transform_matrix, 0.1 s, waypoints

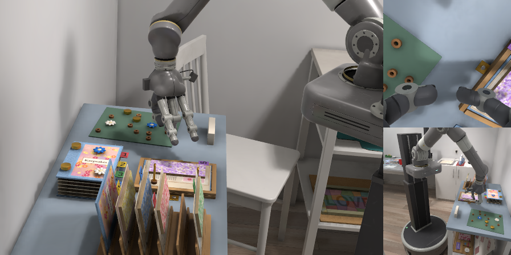R 536 205 74, -9 3 -100, -90 42 9, 24, tips 0 -25 158, 30 125 157, 0 22 160, -30 125 157. Base. Camera -428 1441 866, 51 -73 -45, -79 -60 7
matrix: -0.420 -0.903 -0.088 0.536 -0.907 0.419 0.034 0.205 0.006 0.094 -0.996 0.074; gripper: 0.024; thumb: 0.000 -0.025 0.158; index: 0.030 0.125 0.157; middle: 0.000 0.022 0.160; ring: -0.030 0.125 0.157
base: 0.000 0.000 0.000

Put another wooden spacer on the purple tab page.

matrix: -0.575 -0.816 -0.063 0.576 -0.818 0.573 0.036 0.144 0.007 0.072 -0.997 0.051; middle: 0.000 0.021 0.160; ring: -0.030 0.124 0.157
